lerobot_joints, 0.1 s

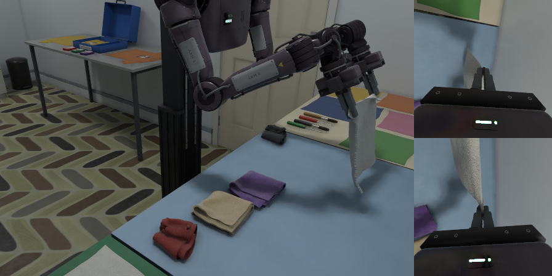R joints 23 0 -18 102 -41 -94 -30, 583 -69 1078, 53 0 -85, 85 -2 53, 4. L joints 15 -1 -1 109 -27 -92 118, 584 177 1076, 52 -1 -85, 85 0 52, 5. Torso joints 860. Base. Camera 784 -1006 1425, -54 72 -45, 80 61 2
{"right_j1.pos": 23.0, "right_j2.pos": 0.1, "right_j3.pos": -17.8, "right_j4.pos": 101.8, "right_j5.pos": -41.1, "right_j6.pos": -94.2, "right_j7.pos": -30.4, "right_grip.pos": 3, "left_j1.pos": 15.1, "left_j2.pos": -1.3, "left_j3.pos": -1.3, "left_j4.pos": 108.9, "left_j5.pos": -27.4, "left_j6.pos": -92.5, "left_j7.pos": 118.1, "left_grip.pos": 4, "t1.pos": 860.1, "forward.pos": 0.0, "left.pos": 0.0, "turn_left.pos": 0.0}

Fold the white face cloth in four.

{"right_j1.pos": 17.4, "right_j2.pos": 1.5, "right_j3.pos": -19.1, "right_j4.pos": 106.8, "right_j5.pos": -41.4, "right_j6.pos": -94.9, "right_j7.pos": -28.7, "right_grip.pos": 5, "left_j1.pos": 9.0, "left_j2.pos": -1.2, "left_j3.pos": -0.8, "left_j4.pos": 113.7, "left_j5.pos": -31.9, "left_j6.pos": -92.4, "left_j7.pos": 121.9, "left_grip.pos": 6, "t1.pos": 861.6, "forward.pos": -0.1, "left.pos": -0.1, "turn_left.pos": 0.0}
